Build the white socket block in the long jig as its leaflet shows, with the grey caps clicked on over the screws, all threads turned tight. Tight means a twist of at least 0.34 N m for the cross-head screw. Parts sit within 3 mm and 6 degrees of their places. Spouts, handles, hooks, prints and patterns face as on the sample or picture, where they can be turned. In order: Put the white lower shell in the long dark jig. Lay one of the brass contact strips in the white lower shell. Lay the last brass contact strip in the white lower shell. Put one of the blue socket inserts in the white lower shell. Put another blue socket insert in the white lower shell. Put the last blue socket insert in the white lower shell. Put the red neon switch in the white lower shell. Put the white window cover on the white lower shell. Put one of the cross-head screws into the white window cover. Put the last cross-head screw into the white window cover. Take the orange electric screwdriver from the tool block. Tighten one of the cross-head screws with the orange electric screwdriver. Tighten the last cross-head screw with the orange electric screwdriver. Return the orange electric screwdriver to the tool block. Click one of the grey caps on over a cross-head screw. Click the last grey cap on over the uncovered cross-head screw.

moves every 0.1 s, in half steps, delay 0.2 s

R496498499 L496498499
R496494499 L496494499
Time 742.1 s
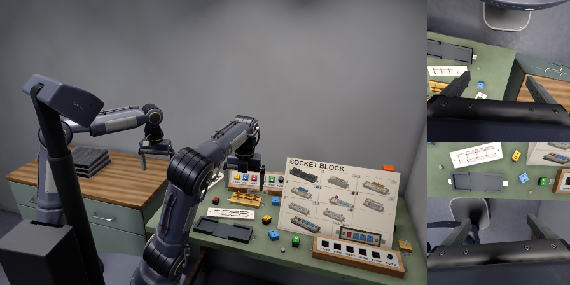C525 R525653477500600500597500476110e485594409 L445652508500600500403500524110e375594473

R498484499e500486500 L498484499e500486500
R499470497e500470500 L499472497e500470500
R499456497e500456500 L499458497e500456500
R497446497e500454500 L497448497e500454500
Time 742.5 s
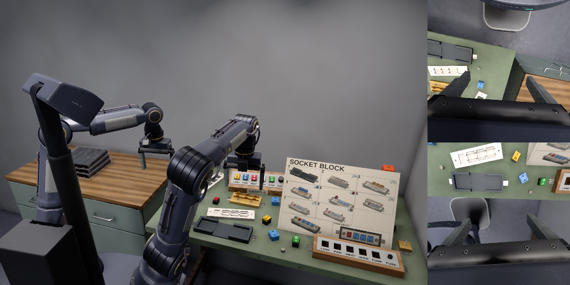C525 R525650477500600500597500476110e485591409 L445649508500600500403500524110e375591473

R496444499e500456500 L496444499e500456500
R496448499e500456500 L496448499e500456500
R498454499e500456500 L496454499e500456500
R498456499e500456500 L498456499e500456500
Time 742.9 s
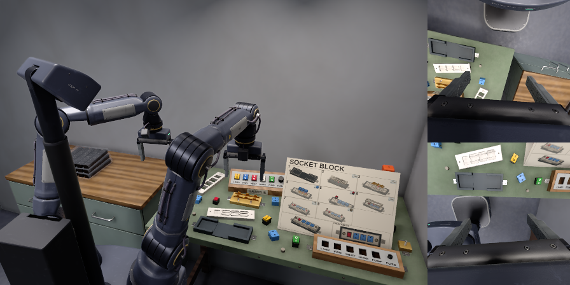C525 R525640477500600500597500476110e485582409 L445639508500600500403500524110e375582473

R499456497e500458500 L498456499e500458500
R497456497e500458500 L498456499e500456500
R496454499e500456500 L497456497e500456500
R496456499e500456500 L497456497e498456499
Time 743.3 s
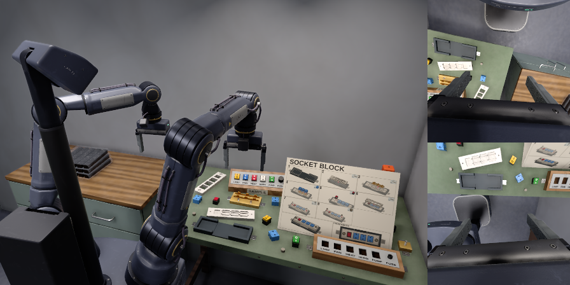C525 R525631477500600500597500476110e485573409 L445630508500600500403500524110e375573473

R496452499e500456500 L496454499e498456499
R497454497e500456500 L496454499e500456500
R496462499e500456500 L496462499e500456500
R499476497e500462500 L497474497e500462500
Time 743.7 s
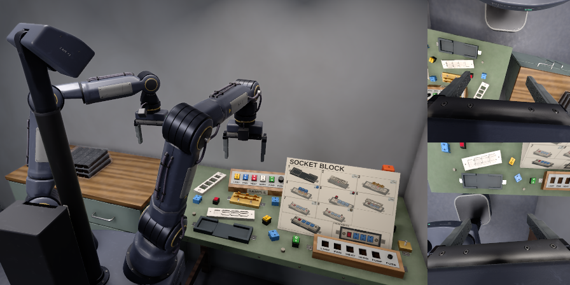C525 R525622477500600500597500476110e485564409 L445621508500600500403500524110e375564473

hold
R497496497
hold
hold
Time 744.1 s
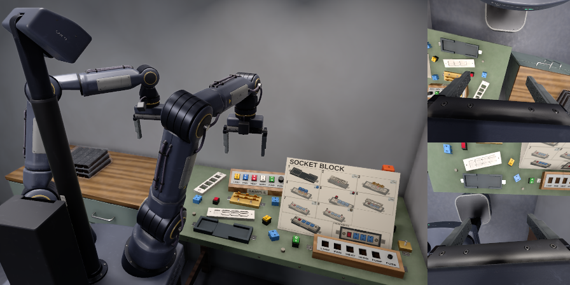C525 R525619477500600500597500476110e485559409 L445618508500600500403500524110e375559473

hold
R496508505500506500470 L494502504501506496500
R495522513500512500500 L488510514500516494500
R492548525500524500500 L477520530501532487500
R490568535501534498500 L470530544503546482500
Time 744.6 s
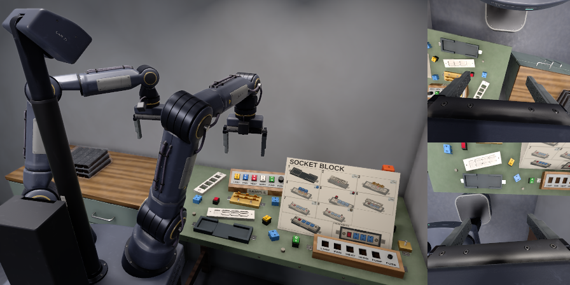C525 R525620477500600500597500474110e485559410 L445618509501600500403501526110e373559474

R489588545501544498500 L459540559506562474500
R486598551501548498500 L453548569509572471500
R486602552502550501500 L448550576514578469500
R487604555502552501500 L447552580519582469500
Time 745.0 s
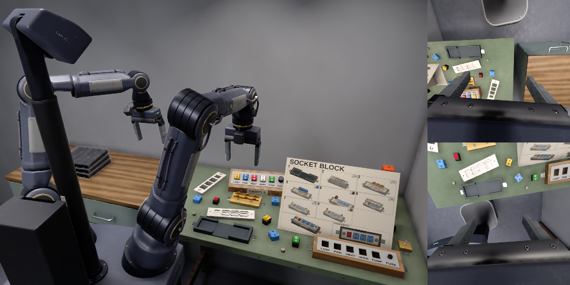C525 R523635485500600500587500451080e490560418 L438625519515599500420512558110e362560477

R489600554500552500500 L450550577525578469500
R488600551501552498500 L451550573527574470500
R488602551503552499500 L454544566528564472500
R487606553503552499500 L461536555527554476500
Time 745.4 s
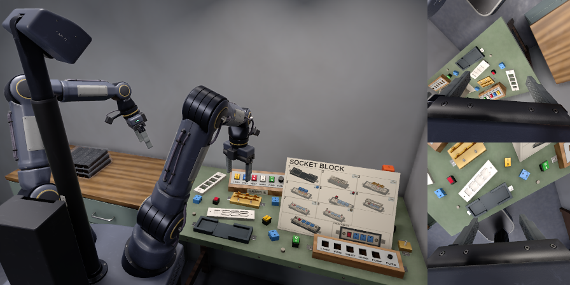C525 R521657497500600499564499423080e497563433 L428636535536593499465514593110e352563483

R489602554500550500500 L475522535519536484500
R489604554500552500500 L483514521513524490500
R489604554503552499500
R489602554503552499500 L497500501
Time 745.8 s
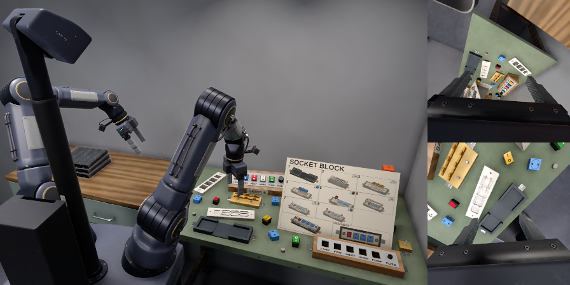C525 R519679508500600499532499405080e503571452 L421643545549587499499501600110e346567488

R490592548503548499500
R492582542501542498500
R493558529500530500500
R494536519502518501500
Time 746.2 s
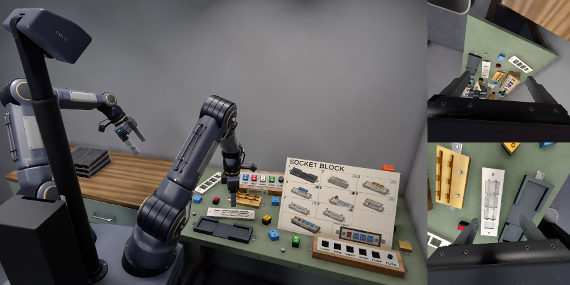C525 R517699518500600500497500400080e503582470 L421644546550587499502500600110e346567488

R499514508503508499500
hold
hold
hold
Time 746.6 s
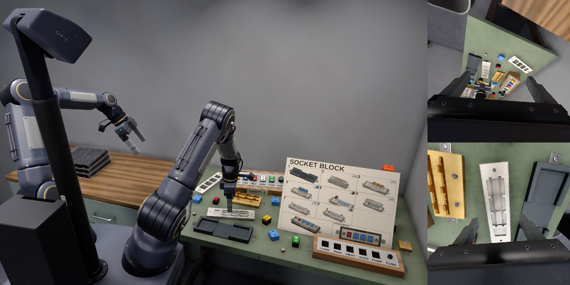C525 R516706522500600500485500401080e502586475 L421643546550587499502500600110e346567488

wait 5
R499496497 L498498495
hold
hold
R499498497
